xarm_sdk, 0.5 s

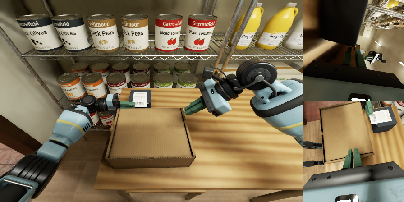R 481 -135 988, 8 62 -78, 99 1 11, 5. L 613 98 874, 7 -99 -12, 1 -12 99, 14. Base. Head 0 44. Camera 198 0 1309, 72 0 -69, 0 -100 0
right.set_servo_cartesian([480.7, -134.8, 988.2, 171.9, -38.3, 95.7])
right.set_gripper_position(40)
left.set_servo_cartesian([613.1, 97.7, 874.3, 97.0, 0.1, 4.0])
left.set_gripper_position(105)
base.move(0.0, 0.0, 0.0)
head.move(0.1, 44.0)

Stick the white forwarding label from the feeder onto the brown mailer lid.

right.set_servo_cartesian([480.9, -134.8, 988.1, 172.0, -38.3, 95.7])
right.set_gripper_position(59)
left.set_servo_cartesian([613.9, 88.5, 873.3, 97.1, 0.1, 3.9])
left.set_gripper_position(74)
base.move(-0.1, 0.1, 0.0)
head.move(0.1, 43.9)
